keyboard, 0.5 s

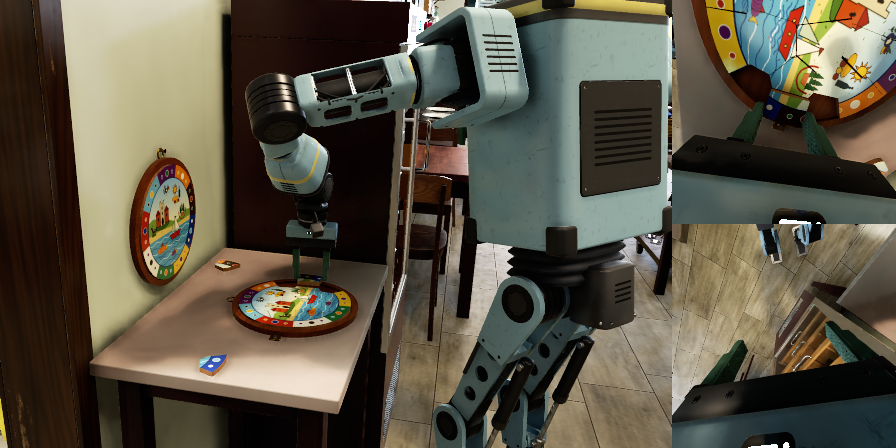R 369 239 1532, 0 100 0, -85 0 -53, 110. L -39 530 1311, 0 100 0, -100 0 8, 54. Base. Camera 569, 1 30 95, 100 -4 0

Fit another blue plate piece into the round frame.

L> f4 w2 x2
